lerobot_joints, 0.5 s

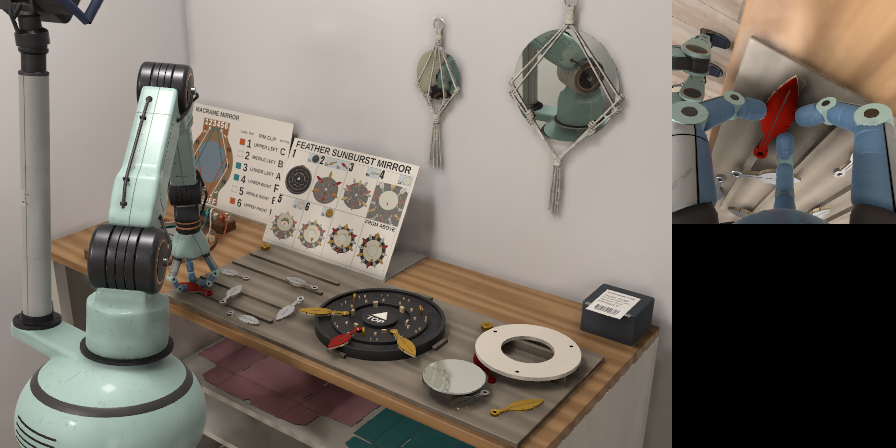R joints -37 38 106 -11 29 49, 359 298 23, 0 -1 -100, 100 -4 0, 29, tips 0 -27 133, 16 11 131, -18 12 131. Torso joints 259. Base. Camera -853 -1163 950, 71 59 -38, 63 -77 -2
{"j1.pos": -37.4, "j2.pos": 38.4, "j3.pos": 106.2, "j4.pos": -11.1, "j5.pos": 29.3, "j6.pos": 49.3, "grip.pos": 21, "thumb_x.pos": 0.0, "thumb_y.pos": -26.7, "thumb_z.pos": 133.4, "index_x.pos": 16.1, "index_y.pos": 11.3, "index_z.pos": 131.1, "middle_x.pos": -18.0, "middle_y.pos": 11.6, "middle_z.pos": 131.4, "t1.pos": 259.4, "forward.pos": 0.0, "left.pos": 0.0, "turn_left.pos": 0.0}

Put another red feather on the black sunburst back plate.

{"j1.pos": -36.4, "j2.pos": 31.1, "j3.pos": 107.7, "j4.pos": -9.3, "j5.pos": 34.7, "j6.pos": 46.8, "grip.pos": 10, "thumb_x.pos": 0.0, "thumb_y.pos": -19.5, "thumb_z.pos": 128.9, "index_x.pos": 15.8, "index_y.pos": 4.4, "index_z.pos": 129.6, "middle_x.pos": -16.4, "middle_y.pos": 5.2, "middle_z.pos": 129.3, "t1.pos": 259.4, "forward.pos": 0.0, "left.pos": -0.1, "turn_left.pos": 0.0}
